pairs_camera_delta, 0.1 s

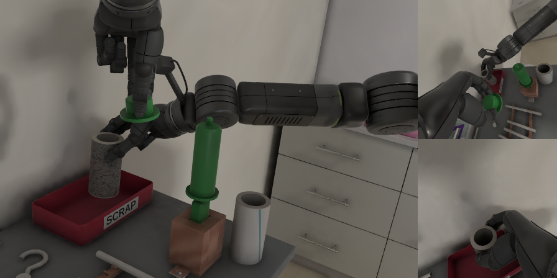R -179 16 868, -76 65 0, -34 -40 85, 49, tips 16 13 124, 24 76 125, 6 77 125, -10 43 56, -22 42 51. L -84 -49 595, -10 92 38, 14 39 -91, 27, tips 15 -25 124, 24 -67 125, 7 -68 125, -10 -43 56, -22 -42 50. Base. Camera 1188, 10 -92 -38

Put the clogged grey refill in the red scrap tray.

R: position x=-3 y=+20 z=+9 grip=-15 thumb thumb_x=+1 thumb_y=+13 thumb_z=-1 index index_x=-1 index_y=-6 index_z=-1 middle middle_x=+0 middle_y=-8 middle_z=-3 ring ring_x=+0 ring_y=+0 ring_z=+0 little little_x=+1 little_y=+0 little_z=+0 | L: position x=+0 y=+0 z=+0 grip=-15 thumb thumb_x=+0 thumb_y=-10 thumb_z=-2 index index_x=-2 index_y=+6 index_z=-2 middle middle_x=+0 middle_y=+5 middle_z=-2 ring ring_x=+0 ring_y=+0 ring_z=+0 little little_x=+1 little_y=+1 little_z=+1 | base forward=+0 left=+0 turn_left=+0.0
